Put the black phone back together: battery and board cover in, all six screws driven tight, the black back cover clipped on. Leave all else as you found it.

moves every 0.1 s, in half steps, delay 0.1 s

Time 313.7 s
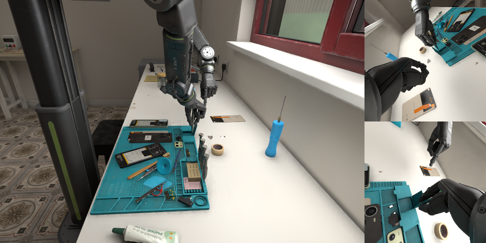C527 R510588426497600500571502570003t512532604i520547606m505548606r492534552l482534547e490481369 L526581469494600500481499598000t528435579i524411604m505467554r492468549l482469546e483486523

hold
R496498501
hold
hold
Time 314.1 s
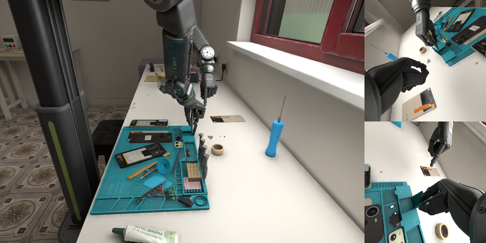C527 R510588427497600500571502570003t512532604i520547606m505548605r492534552l482534547e490481369 L526581469494600500481499598000t528435579i524411604m505467554r492468549l482469546e483486523

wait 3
R495500507494500497500e514492527
R493500509489500494500e529480557
R493500509487500492500e531478562
Re521484544
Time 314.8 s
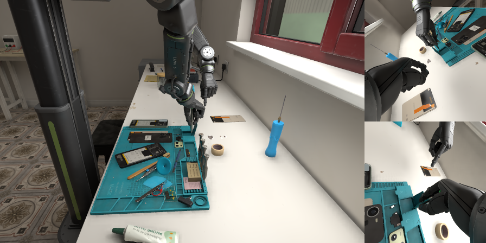C527 R509588427499600497571503570003t512532604i520547606m505548605r492534552l482534547e493479375 L526581469494600500481499598000t528435579i524411604m505467554r492468549l482469546e483486523

hold
hold
hold
hold
